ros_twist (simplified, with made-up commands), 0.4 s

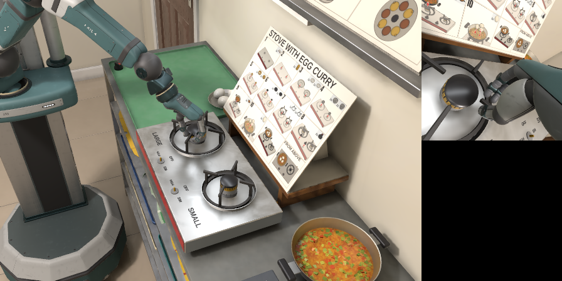R 506 479 124, -2 1 -100, 72 69 -1, 16, tips 15 31 124, 22 62 125, 4 62 126. Base. Camera 1420 163 887, -72 30 -63, 38 93 0

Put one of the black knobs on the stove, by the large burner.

twist: {linear: {x: -0.020, y: -0.004, z: 0.066}, angular: {x: -0.01, y: 0.00, z: 0.02}}
gripper: {position: 0.016}
thumb: {thumb_x: 0.000, thumb_y: 0.000, thumb_z: 0.000}
index: {index_x: 0.000, index_y: 0.000, index_z: 0.000}
middle: {middle_x: 0.000, middle_y: 0.000, middle_z: 0.000}
cmd_vel: {linear: {x: 0.000, y: 0.000}, angular: {z: 0.000}}
